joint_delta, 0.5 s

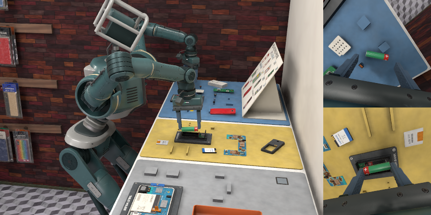R joints 136 34 -125 114 -62 69 144, 410 -134 61, 10 2 -99, -98 -19 -10, 64. L joints 44 133 -49 121 117 -78 44, 215 504 56, 0 0 -100, -74 68 0, 88. Torso joints 242. Base. Camera 847 -1587 716, -33 87 -36, 93 36 0

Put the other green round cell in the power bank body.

R483496494501490487501489 L493486451519464552524484 B500500500
